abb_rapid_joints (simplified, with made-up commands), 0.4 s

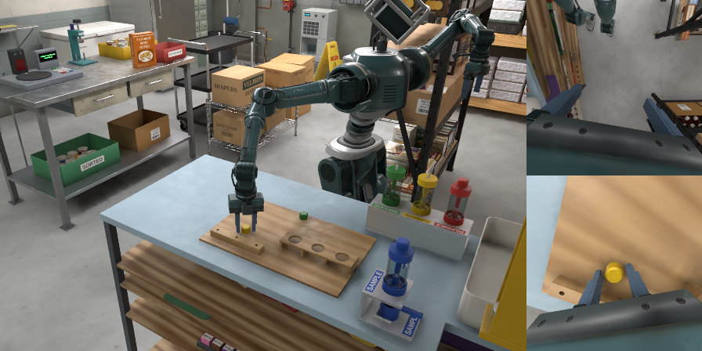R joints 96 122 -124 72 96 -62 -16, 56 -722 26, 0 -1 -100, 57 82 0, 41. L joints -15 124 40 129 -51 85 -126, 304 246 351, 0 0 -100, -1 100 0, 110. Torso joints 484. Base. Camera 963 -1516 861, -64 61 -47, 69 73 1
T_ROB_R: MoveAbsJ [96.2,121.9,-123.5,71.5,96.0,-61.8,-15.8], v10, fine, tool0;
T_ROB_R: g_MoveTo 40.7;
T_ROB_L: MoveAbsJ [-14.8,124.1,40.1,128.8,-51.4,84.6,-125.9], v10, fine, tool0;
T_ROB_L: g_MoveTo 110.0;
Set_torso [484.3];
Set_base [0.0,0.0,0.0];

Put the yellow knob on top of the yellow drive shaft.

T_ROB_R: MoveAbsJ [96.2,122.0,-123.5,71.7,95.9,-61.6,-15.8], v10, fine, tool0;
T_ROB_R: g_MoveTo 0.7;
Set_base [0.0,0.1,0.0];
